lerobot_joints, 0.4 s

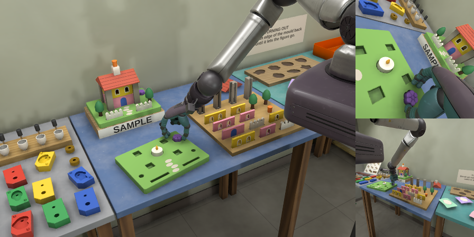R joints 29 88 45 99 26 -31 -87, 541 134 20, 0 0 -100, 90 44 0, 46, tips 15 21 123, 23 81 125, 6 81 125, -10 41 62, -21 40 56. Torso joints 860. Base. Camera -181 748 671, 64 -56 -52, -67 -74 -4
{"j1.pos": 28.5, "j2.pos": 87.8, "j3.pos": 45.1, "j4.pos": 99.1, "j5.pos": 26.5, "j6.pos": -30.8, "j7.pos": -86.9, "grip.pos": 48, "thumb_x.pos": 15.4, "thumb_y.pos": 20.5, "thumb_z.pos": 123.5, "index_x.pos": 23.1, "index_y.pos": 81.4, "index_z.pos": 125.2, "middle_x.pos": 6.4, "middle_y.pos": 81.3, "middle_z.pos": 124.7, "ring_x.pos": -10.1, "ring_y.pos": 40.8, "ring_z.pos": 62.4, "little_x.pos": -21.2, "little_y.pos": 39.7, "little_z.pos": 56.4, "t1.pos": 860.2, "forward.pos": 0.0, "left.pos": 0.0, "turn_left.pos": 0.0}

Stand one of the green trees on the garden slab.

{"j1.pos": 31.2, "j2.pos": 83.8, "j3.pos": 46.1, "j4.pos": 102.9, "j5.pos": 29.6, "j6.pos": -31.2, "j7.pos": -87.7, "grip.pos": 49, "thumb_x.pos": 15.4, "thumb_y.pos": 15.1, "thumb_z.pos": 124.5, "index_x.pos": 24.1, "index_y.pos": 77.8, "index_z.pos": 125.2, "middle_x.pos": 6.4, "middle_y.pos": 78.2, "middle_z.pos": 124.8, "ring_x.pos": -10.1, "ring_y.pos": 40.8, "ring_z.pos": 63.7, "little_x.pos": -21.0, "little_y.pos": 39.9, "little_z.pos": 58.4, "t1.pos": 859.6, "forward.pos": 0.0, "left.pos": -0.1, "turn_left.pos": 0.0}
